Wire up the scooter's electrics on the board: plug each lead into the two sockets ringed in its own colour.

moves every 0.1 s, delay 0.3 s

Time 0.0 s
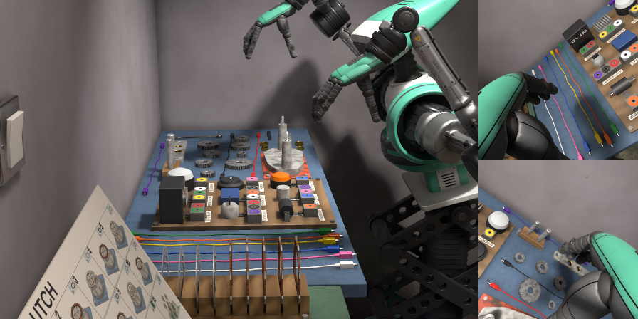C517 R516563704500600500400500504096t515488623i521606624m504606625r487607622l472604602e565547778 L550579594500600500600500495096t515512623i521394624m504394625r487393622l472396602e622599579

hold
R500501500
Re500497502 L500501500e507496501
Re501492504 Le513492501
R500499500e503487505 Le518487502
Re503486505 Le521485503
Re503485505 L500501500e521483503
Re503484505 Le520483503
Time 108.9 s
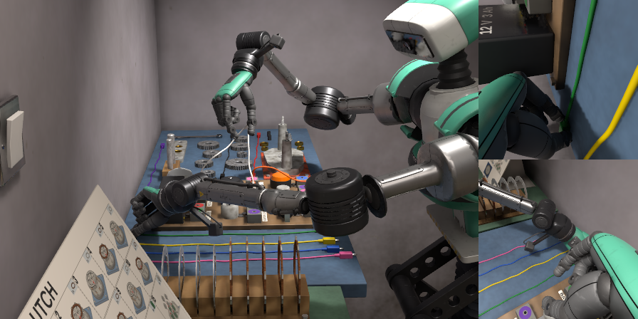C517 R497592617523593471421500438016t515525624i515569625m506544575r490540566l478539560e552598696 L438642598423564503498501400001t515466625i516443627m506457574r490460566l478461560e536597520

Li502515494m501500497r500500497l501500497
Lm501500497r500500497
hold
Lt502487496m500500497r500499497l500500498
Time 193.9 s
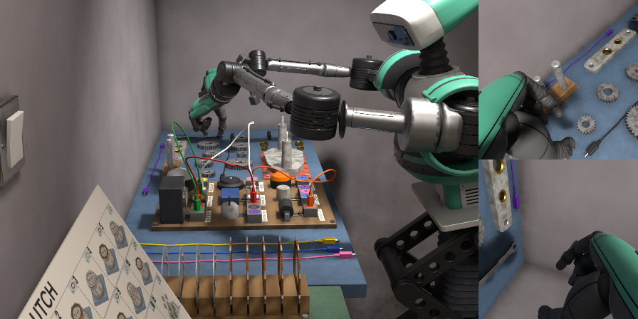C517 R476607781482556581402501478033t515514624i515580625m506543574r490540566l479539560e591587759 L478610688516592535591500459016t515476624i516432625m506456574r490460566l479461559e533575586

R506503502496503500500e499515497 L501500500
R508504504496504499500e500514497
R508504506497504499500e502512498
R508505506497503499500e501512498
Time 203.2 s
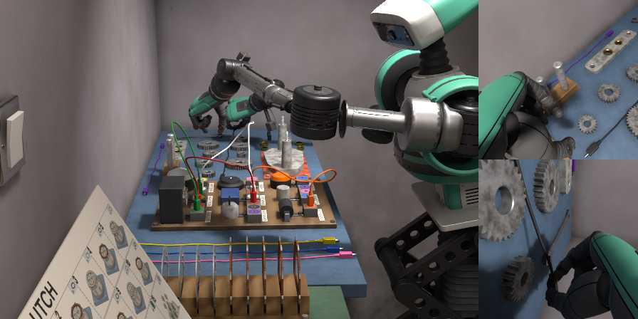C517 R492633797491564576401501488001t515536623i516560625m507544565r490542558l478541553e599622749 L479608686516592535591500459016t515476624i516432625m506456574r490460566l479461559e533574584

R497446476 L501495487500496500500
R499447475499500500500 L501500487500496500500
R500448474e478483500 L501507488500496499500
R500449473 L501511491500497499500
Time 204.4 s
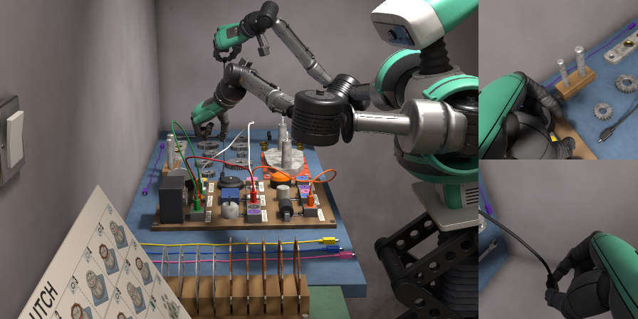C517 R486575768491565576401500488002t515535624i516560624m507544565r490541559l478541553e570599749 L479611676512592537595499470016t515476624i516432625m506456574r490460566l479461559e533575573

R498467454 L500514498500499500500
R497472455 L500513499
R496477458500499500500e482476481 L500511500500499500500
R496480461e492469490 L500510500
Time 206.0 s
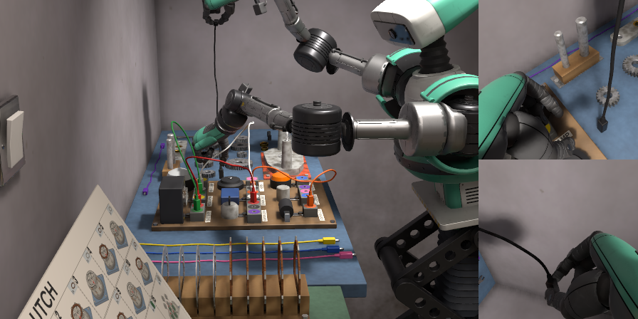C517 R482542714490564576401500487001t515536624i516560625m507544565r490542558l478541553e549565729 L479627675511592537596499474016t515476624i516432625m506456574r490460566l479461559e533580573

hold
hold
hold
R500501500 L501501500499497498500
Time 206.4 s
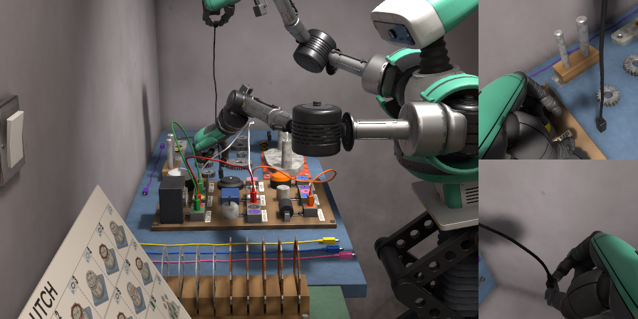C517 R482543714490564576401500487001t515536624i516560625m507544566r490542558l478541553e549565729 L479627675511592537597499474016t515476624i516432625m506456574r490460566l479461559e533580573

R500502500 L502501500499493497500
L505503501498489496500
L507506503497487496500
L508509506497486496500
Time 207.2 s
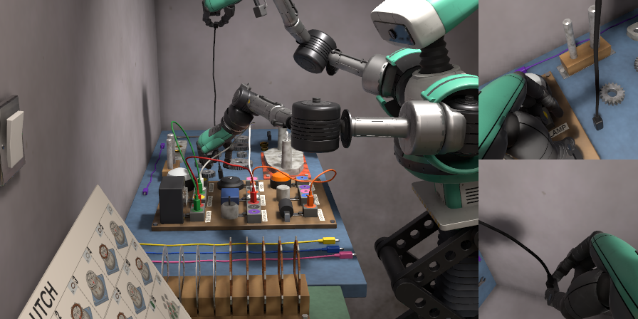C517 R482543714490564576401500487001t515536624i516560625m507544566r490542558l478541553e549566730 L482630676510593535599492492016t515476624i516432625m506456574r490460566l479461559e533579577

hold
hold
hold
L500505507500500501500
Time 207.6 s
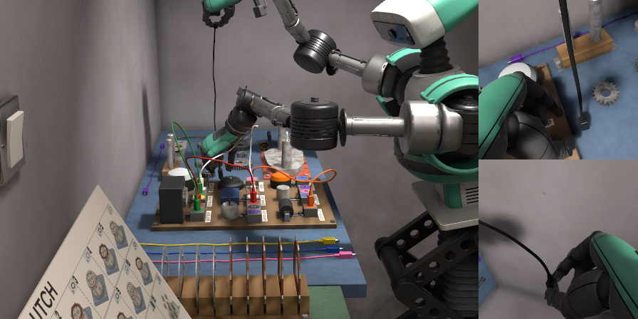C517 R482544714490565576401500487001t515536624i516560625m507544566r490542558l478541553e549566730 L483634681510593535599488503016t515476624i516432625m506456574r490460566l479461559e533581584

R500500500 L499511515499500502500
L500511518e502511519
L500505515e502510515
L500501508e501507508
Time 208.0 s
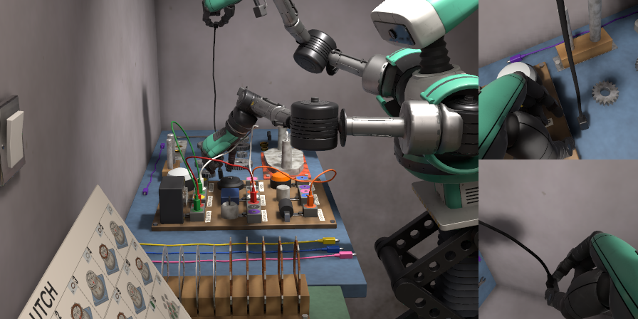C517 R482543713490564576401500487001t515536624i516560625m507544566r490542558l478541553e549566730 L483634682510593535599489503016t515476624i516432625m506456574r490460566l479461559e533581585

hold
hold
Lt500497500i500503500
Lt500495500i500505500
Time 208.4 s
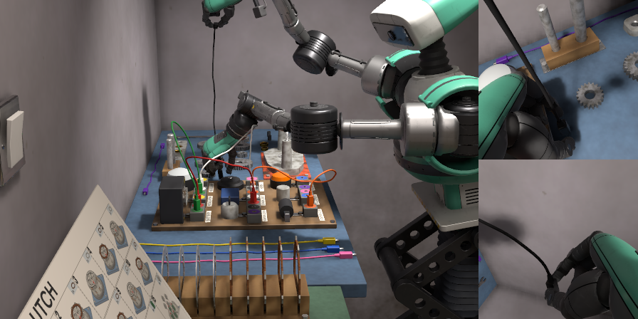C517 R482544714490565576401500487001t515536624i516560625m507544566r490542558l478541553e549566729 L483637688509594534599490503016t515476624i516432625m506456574r490460566l479461559e534585592

Lt500495500i500505500
Lt500496500i500505500
Lt500496500i500505500
Li500506500
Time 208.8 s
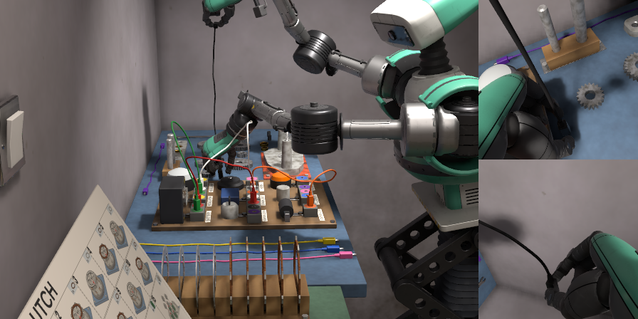C517 R482544713490564576401500487001t515536624i516560625m507544566r490542558l478541553e549566729 L483637688508594534599490503014t515474624i516433626m506456574r490460566l479461559e534585591

Lt499496500i500506500
Lt500496500i501506500
Rt500504499r500500501 Lt500499500i501502499
Lt500495498i501506497m500500499r500500499l500500499
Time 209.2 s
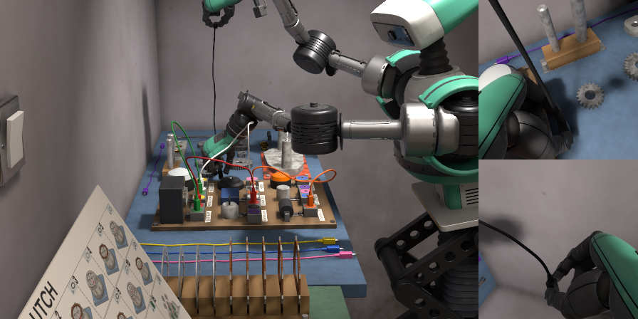C517 R482544713490564576401500487001t515536624i516560625m507544566r490542558l478541553e549566729 L483637688508594534599490503005t516469624i516440626m506456574r490460566l479461559e534585591

Lt501490497i502511496m500500497r500500497l500500498
Lt501487496i502513496l501500497
Lm500500497r500500497
Lt501487496m500500497r500500497l501499497
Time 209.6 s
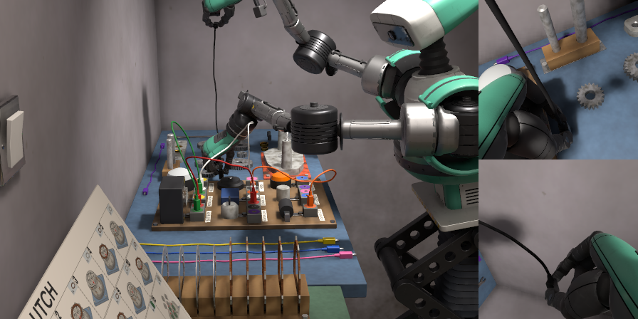C517 R482544714490564576401500487001t515536624i516560625m507544566r490542559l478541553e549566729 L483637687508594534599490503002t515467625i516444625m506456574r490460566l479461559e534585591

Lt502487496m500500497r500500497
Lm500500497r500500497l500500498
Lm500500497r500500497l500500498
hold
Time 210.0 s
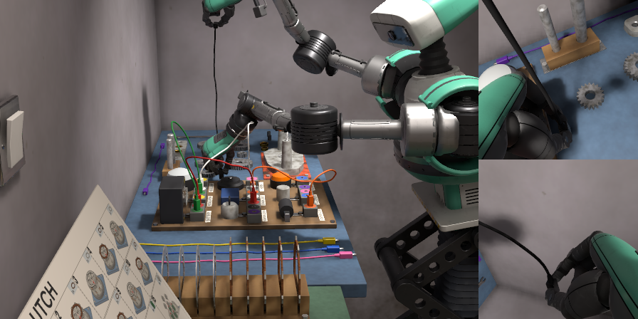C517 R482544714490564576401500487001t515536624i516560625m507544566r490542559l478541554e549566729 L483637688508594534599490503001t515467624i517445626m506456570r490460562l479461556e534585591

R501500500498500500500 L500493500500501500500m500500497r500499498l500499498
R501499500495500499500 L500483500500502500500
R501499499491500499500e502495501 L500469499500503500500m500500497r500499498l500499499
R501500497488499498500 L501459497500504501500
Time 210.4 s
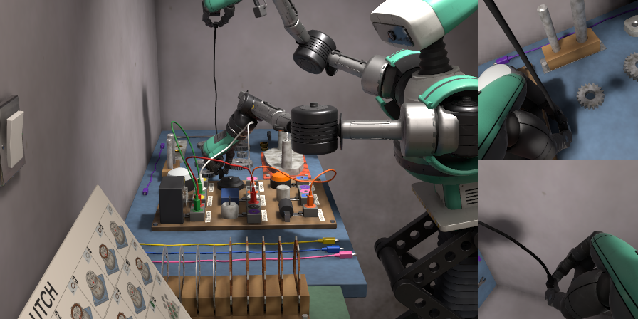C517 R482544714490564576401500487001t515536624i516560625m507544566r490542559l478541554e549566729 L483637688508594534599490503001t515466624i517444626m506456567r490460559l479460553e534585591

R502502495486499498500 L502450495501504501500
R502504492484499497500e500499500 L502446493501505501500t502487496m500499499r499499499l500499499e500476490
R502505489483499497500e501499501 L503444490501506501500e500474489
R502506487482499497500e502500502 L503443487500507501500e501476488
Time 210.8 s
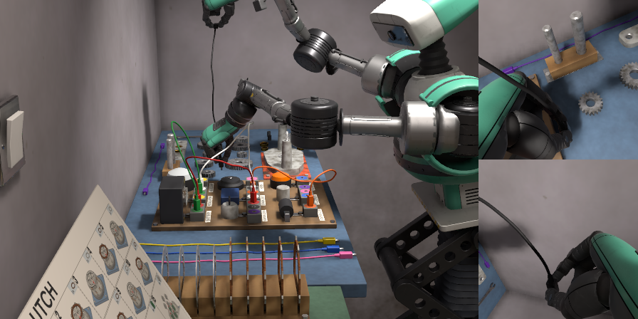C517 R482544713491572568401500487001t515536624i516560625m507544566r490542559l478541554e549565730 L483627687509594534600490499001t515466624i517444626m506456563r490459557l478459552e534581590

R503510484482499497500e502502503 L505445484500507501500e502479484
R503511483483499497500e503502505 L505445480501507501500e502479483
R503513481483498497500e504503507 L507448476501507501500e503482478
R503514479483498497500e504505507 L509450472501508501500e503484477
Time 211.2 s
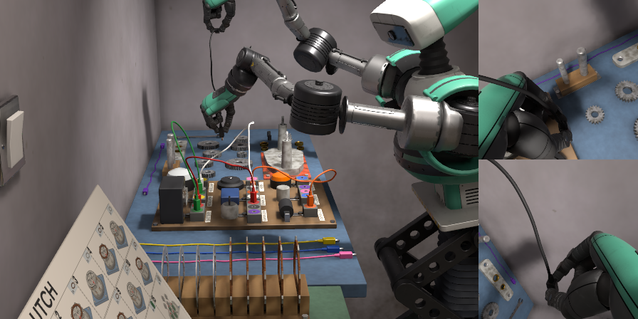C517 R483547708493586550401500485001t515536624i516560625m507544566r490542559l478541554e549565730 L484605683510593534599492491001t515466624i517444626m506455563r490458556l478458551e534571585

R504515478482499497500i501495499e506505509 L510454467501509501500e504487471
R504517477482499497500i501496499r500500499e508504511 L511459461501510501500e504492467
R504519476483499497500i501495499e507507511 L512467456501511501500e506497461
R504520475483499496500t501506498i501494498l501500499e504512508 L514475451501511501500e507502457
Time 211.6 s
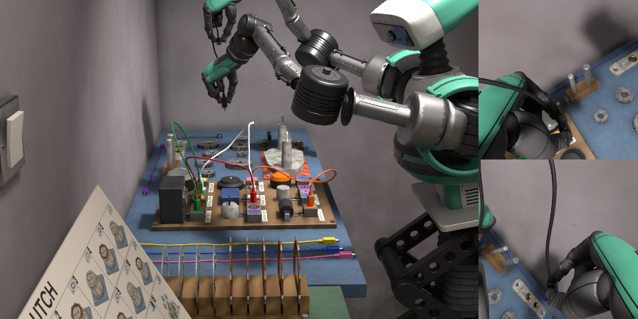C517 R484552700496596528401501483001t515536624i516560625m507544566r490542559l478541554e550566732 L487584674512593534598494481001t515466624i517444626m506455563r490458556l478458551e535564577

R503521475482499496500t501504499i500496499m500500499r500500499 L515487448501511501500e509508454
R503521476482499496500i500497499 L515500446501512501500e512517450
R503522477483499497500m499500500 L514513448502512501500e515525449
R504524478483498496500i500496499m500500501 L514526451502511500500t503487496r500499500e518530451
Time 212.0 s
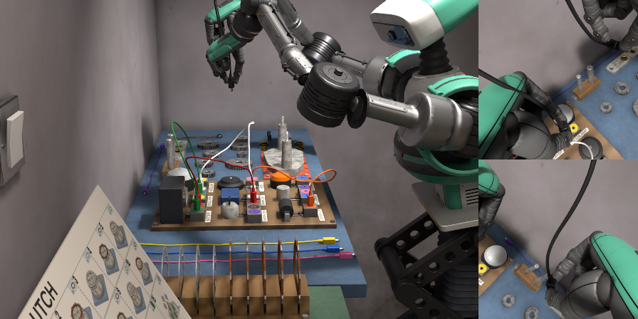C517 R485560689500600504402500482001t515535624i516559625m507544566r490542558l478541553e553569736 L492570657514593534595497468001t515466624i517444626m506455563r490458556l478458551e537562562

R504524478483498496500r500500501l500500501 L512536457501508500500e520530457
R503524480482499496500t501505499e505528506 L510543464e522528462
R503525482482499496500t501504499e506529505 L509549470e523526467
R502527484482499496500t501505499 L508553476e524525470
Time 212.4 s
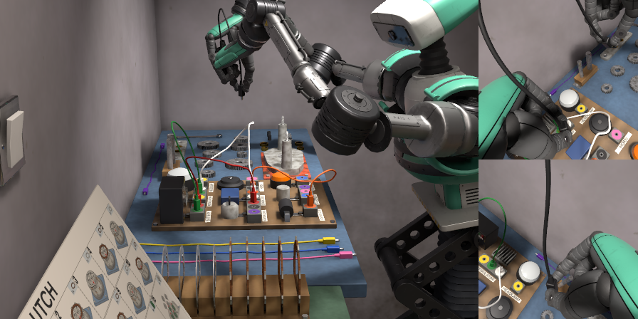C517 R486568680504599483402500480001t515535624i516559625m506544565r490542558l479541553e554577739 L497572639517593534589500455001t515466624i517444626m506455563r490458556l478458551e543570542

R502525485483499496500 L506554481
R502527487483499495500 L505556485
R501524490484499496500 L503554489
R501523494485499496500 L502551492
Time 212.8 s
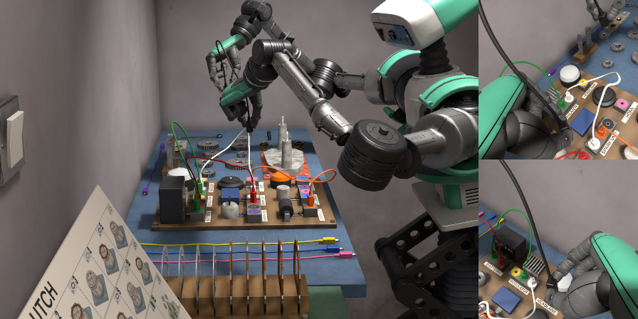C517 R488579670510590457402500478001t515535624i516559625m507544566r490542559l478541553e557588741 L501592624518592533587501450001t517466624i517444626m506455563r490457556l478458551e552581527

R501519496487499497500 L502543496
R500517498489499497500 L502536498t500487496i502514495
R500512499492499498500 L501527499
R500509500494500498500 L500520499e502503499
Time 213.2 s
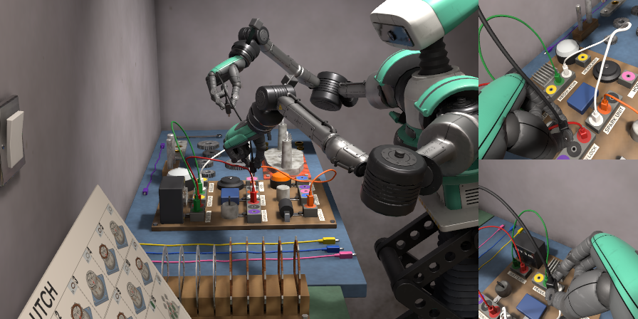C517 R488589665516578439403501476001t515536624i516559625m507544566r490542559l478541553e562597744 L503613619519592533587500450001t517466624i517444626m506455563r490457556l478458551e559590521

R500505500496500499500 L500511500
L500505500
hold
hold
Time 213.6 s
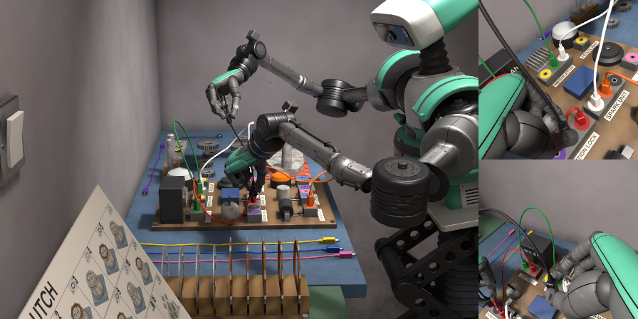C517 R489594664519569430403501475001t515536624i516559625m507544566r490542559l478541553e565602745 L503625618519592533587500450001t516466624i517445626m506455563r490457556l478458551e562593520

hold
L501500501498500503500
L501500502497501505500
L501501502
L500502501499500502500
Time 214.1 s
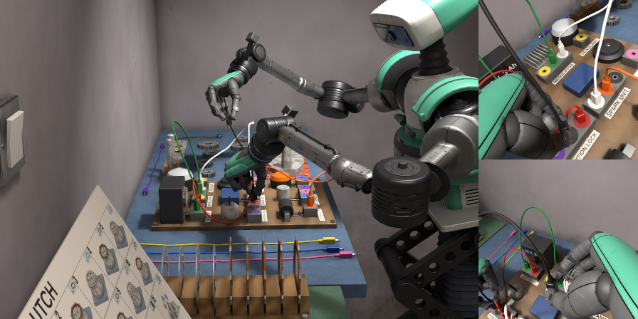C517 R488595664519568429403501475001t515536624i516559625m507544566r490542559l478541553e566603745 L503627618519592533587500450001t516466624i517445626m506455563r490457556l478458551e562593520

L500504500
L501505500
L501506499
L501507500
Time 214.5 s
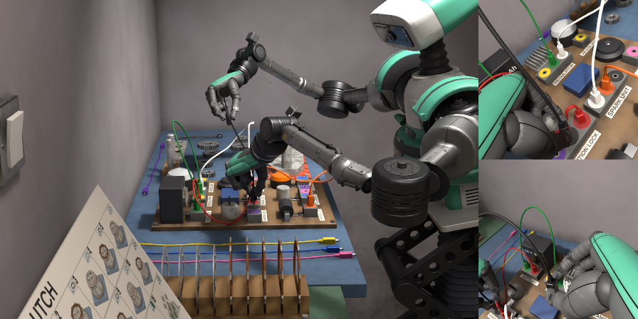C517 R489595664519568429403501475001t515536624i516559625m507544566r490542559l478541553e566603745 L503627619515594531586503449001t516466624i517445626m506455563r490457556l478458551e562593520

hold
hold
hold
hold
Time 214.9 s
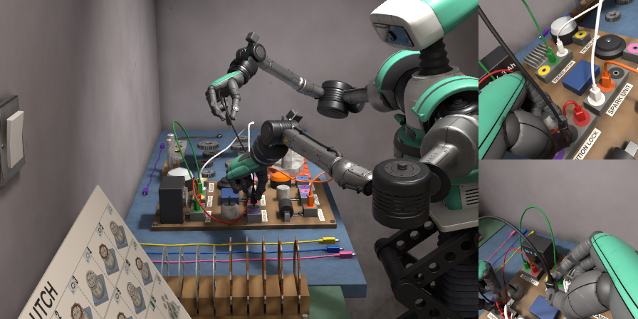C517 R489595664519568429403501475001t515536624i516559625m507544566r490542559l478541553e566603745 L503629618514594531586503450001t516466624i517445626m506455563r490457556l478458551e562594519

L501507499501500498500t500484495i502517493
L501511499501501497500t502475490i504526487m500500501l500500501
L501513499501504498500t503471488i506529485
L500513500500508499500
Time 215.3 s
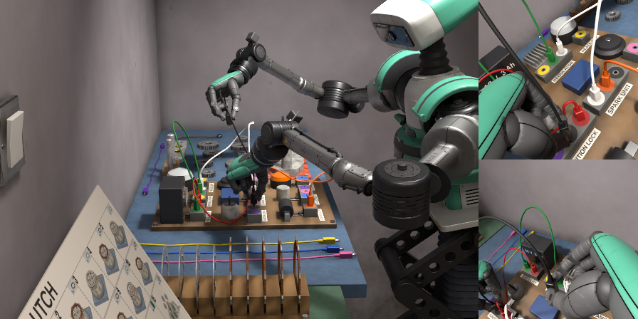C517 R489595664519568429403501475001t515536624i516559625m507544566r490542559l478541553e566603745 L503630619514594531586503450001t516466624i517445626m506455563r490457556l478458551e562594520

L500514500499510499500l501500500
R499500500 L500513500499510499500t502471487i506529485m500500499
L502513500499510499500
L502514500499510499500
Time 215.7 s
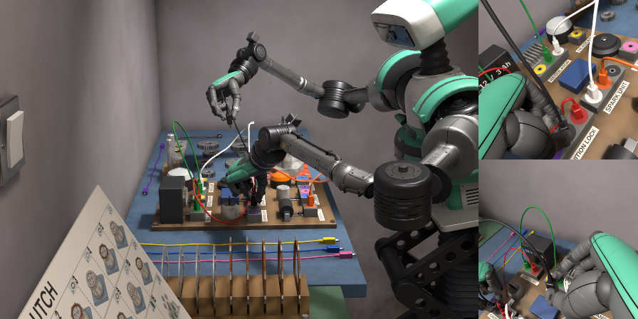C517 R489595664519568429403501475001t515536624i516559625m507544566r490542559l478541553e566603745 L503631619517593531584503446001t516466624i516445625m506455563r490457556l478458551e562595520

hold
L502514500499503498500
hold
hold
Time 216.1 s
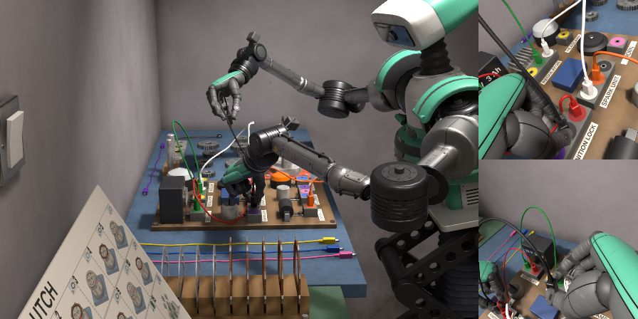C517 R489594664519568429403501475001t515536624i516559625m507544566r490542559l478541553e566603745 L503632619520593529576504435000t518465624i516445626m506455563r490457556l478458551e561596521

L501508500499500499500t500472488i506529485
L501503500499500500500t499480492i504521490m500500502r500501502l500501501
L501501500t498495498i501504497m500501505r501504504l501501502
L501499500t497505500i499491499m500503508r500502508l501502507
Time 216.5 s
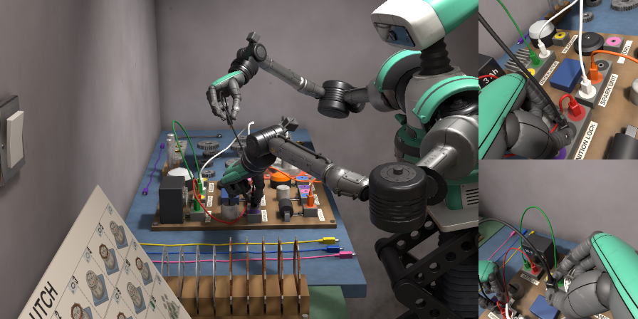C517 R489595664519568429403501475001t515536624i516559625m507544566r490542559l478541553e566603745 L503632619521593529574504433000t518465624i516445626m506455563r490457556l478458551e561596521

L501491500t497507501i499490500m500501508r500501507
L501479499t497507501i499490501e500490498
L501464497t498503501i499495501m500500502r500500502l500500502e499485498
R501500501 L502453495t499500500i499498500m500500502e499483498
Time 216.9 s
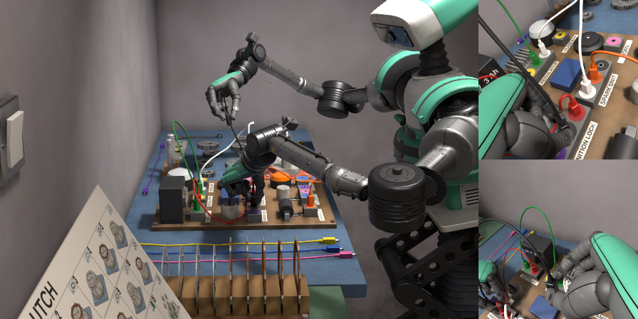C517 R488595664519568429403501475001t515536624i516559625m507544566r490542559l478541553e566603745 L503632618522594528574503433002t518466624i516442625m506456568r490460561l479460554e561596521

R504501502 L503447495t500499500r500500501l500501501e497483500
R508500505 L503447495e496482501
R516501510501499500500 L502453496499501501500i500501500
R524502514501498501500 L502458498498501502500
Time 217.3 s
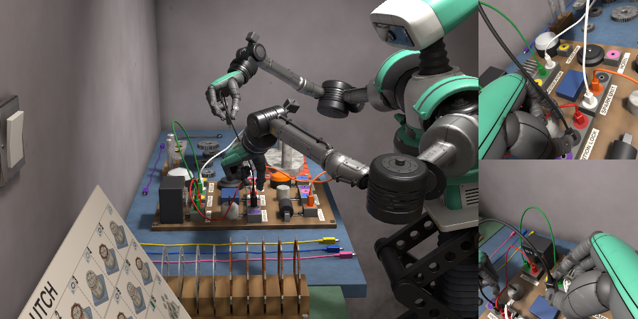C517 R489595664519568429403501475001t515536624i516559625m507544566r490542559l478541553e566603745 L504619617521594528574503433012t514472625i515433625m506457573r490460566l479460559e560591521

R533509517501497501500e537490523 L504458499496501503500
R539519515501497500500e546485525 L507456498495501504500i500501500
R536531507501497500500i501494498 L512459494492501506500
R528540496501496500500t501507498i501493498r500500499l500500499 L517467491490501507500
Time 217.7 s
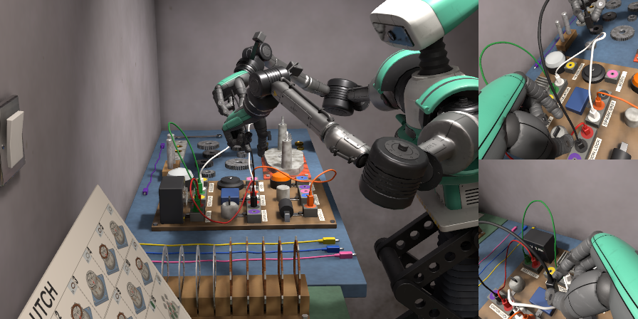C517 R494595667519568430403501474001t515536624i516559625m507544566r490542559l478541553e572602749 L504600616520594527574503433011t515472625i515434625m506457574r490460566l479461560e558585521

R514545485501496500500t501505499i501495499m500500499 L521488489489501508500
R501544476501497500500 L522507488488502509500
R491537471501498500500 L521521489489502509500
R487529470500498500500t501506498m500500501 L517523491490501508500
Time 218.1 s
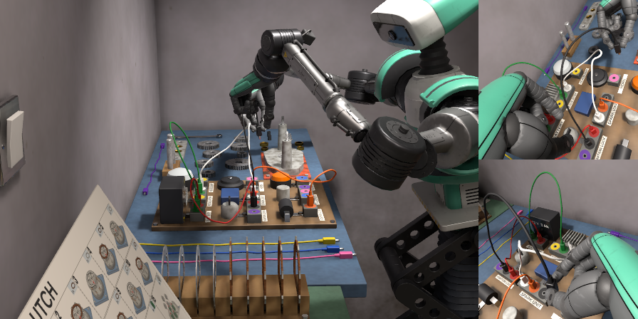C517 R507604671521569431404500471001t515536624i516559625m507544566r490542559l478541553e588597757 L507586614514597519573503432011t515472625i515434625m506457574r490460566l479461560e557577523

R486522474500499501500t501507498i500494498 L513520494492501506500
R488518480t501510497i501492497m500500499r500501499 L508513497493501505500
R491513487t501511497i501491497l500501499 L504507499495501504500
R494509492t501506498i501495498 L502503500496501503500
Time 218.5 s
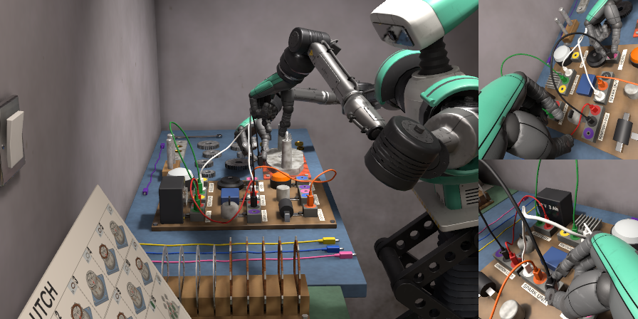C517 R507622660525570433406501466001t515536624i516559625m507544565r490542558l478541553e582606753 L516590608501600502571501430011t515472625i515434625m506457574r490460566l479461560e562577519

R497505496i501496499l501500500
Rm500500501r500499501
Rl501499501 L500500500
hold
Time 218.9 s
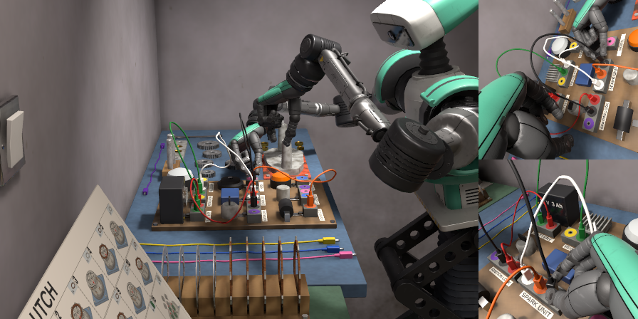C517 R503628654524570433406500466000t514536624i516559625m507544564r490543557l478542552e577612748 L518594607495600494570500429011t515472625i515434625m506457574r490460566l479461560e563577518

hold
hold
hold
R500500500499495502500
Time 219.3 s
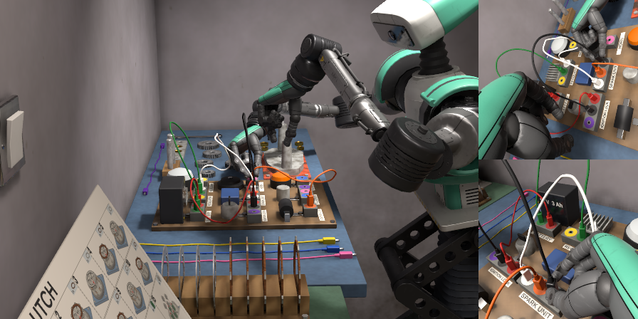C517 R502628653524570433406500466001t515536624i516560625m507544565r490542558l479541553e577612748 L518594607494600493570499429011t515472625i515434625m506457574r490460566l479461560e563577518

R500500500497490505500
R499500500496488507500
R500500500496489506500
R500501500498493504500
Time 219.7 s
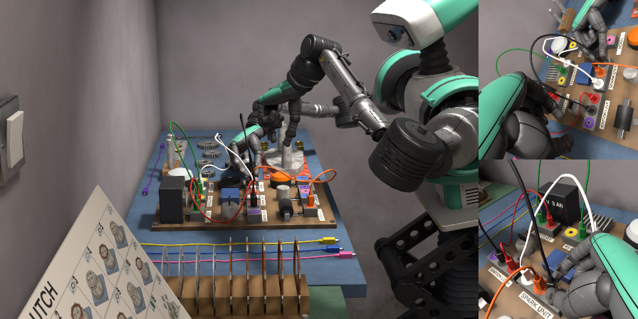C517 R502628654525570433407499464001t515536624i516560625m507544565r490542558l479541553e577613748 L518594607494600493570499429011t515472625i515434625m506457574r490460566l479461560e563577518

R500502500
R500504500500499500500
R501505500
R501506500
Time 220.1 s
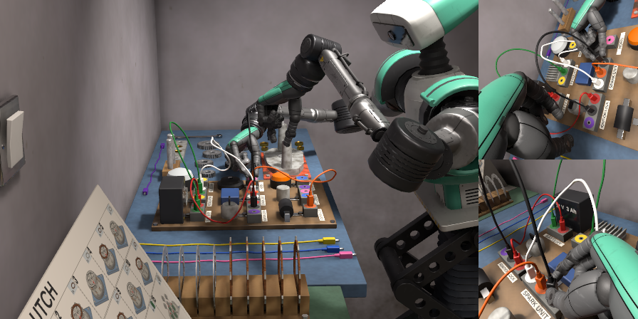C517 R502628654529569434413490452001t515536624i516560625m507544565r490542558l479541553e576616746 L518594607494600493570499429011t515472625i515434625m506457574r490460566l479461560e563577518

R501506500
R500505500
Rt500506498i500493498
Rt500507498i501492498
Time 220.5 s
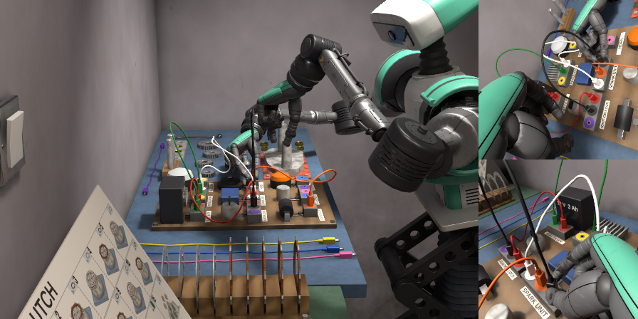C517 R503630654529569434414490451001t515537624i516560625m507544565r490542558l479541553e577616745 L518594607494600493570499429011t515472625i515434625m506457574r490460566l479461560e563577518

Rt500509498i501490497m500500499r500501499l500501499
Rt500510497i502489496r500501498
R501502500t500511497i502488496m500501498l500501499
R501504500500497501500t500514495i502485495
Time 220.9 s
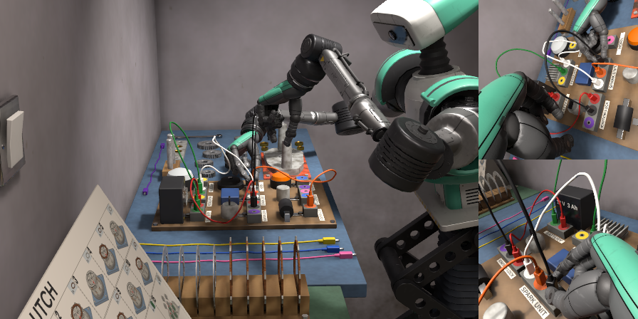C517 R502631654529569434413490451000t516537624i516560625m507544565r490542558l479541553e577617745 L518594607494600493570499429011t515472625i515434625m506457574r490460566l479461560e563577518

R501506500499493503500t501514495l500500499
R500507499499489503500
R499507499499487502500
R499506499500489500500
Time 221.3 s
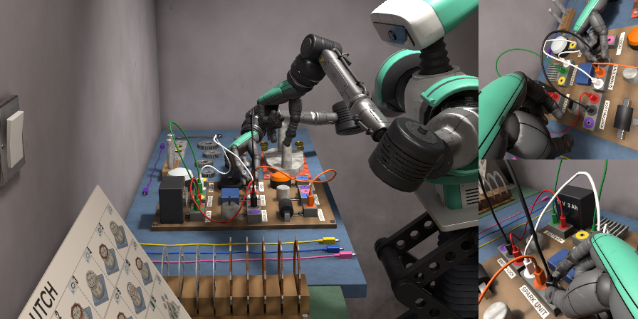C517 R503631654530569434414489450000t516538624i516559625m507545563r490543557l478542552e577617745 L518594607494600493570499429011t515472625i515434625m506457574r490460566l479461560e563577518

hold
hold
hold
hold
